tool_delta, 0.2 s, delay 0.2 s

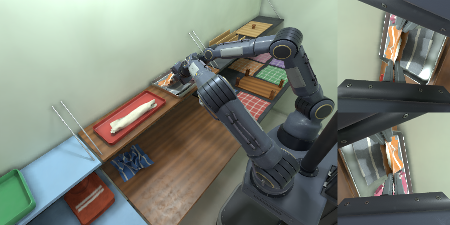R 35 585 958, -61 66 43, -39 -73 56, 3. L -28 584 893, -44 67 60, 57 72 -38, 4. Base. Camera 1013, -7 69 73, 100 10 0

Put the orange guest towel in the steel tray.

R495471501507501499498 L496529501493499499499 B500500500
